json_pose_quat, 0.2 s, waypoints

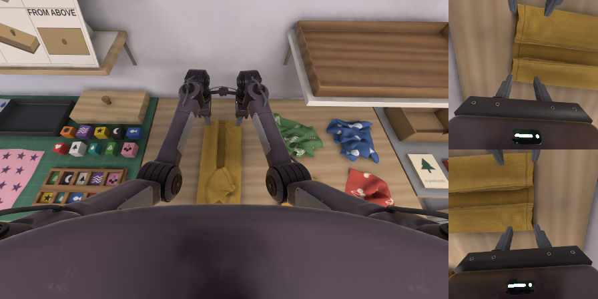R 604 -60 862, 0 11 -99, 100 -1 0, 45. L 606 70 862, 0 -10 -99, -100 1 0, 44. Base. Head 0 62. Camera 121 0 1483, 47 0 -89, 0 -100 0
{"right": {"position": [0.604, -0.060, 0.862], "rotation": [0.038, -0.709, -0.704, -0.037], "gripper": 0.045}, "left": {"position": [0.606, 0.070, 0.862], "rotation": [0.038, 0.703, -0.710, 0.036], "gripper": 0.044}, "base": [0.000, 0.000, 0.000], "head": [0.002, 1.082]}

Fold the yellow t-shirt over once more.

{"right": {"position": [0.603, -0.060, 0.862], "rotation": [0.035, -0.708, -0.704, -0.036]}, "left": {"position": [0.605, 0.074, 0.863], "rotation": [0.039, 0.704, -0.708, 0.036]}}
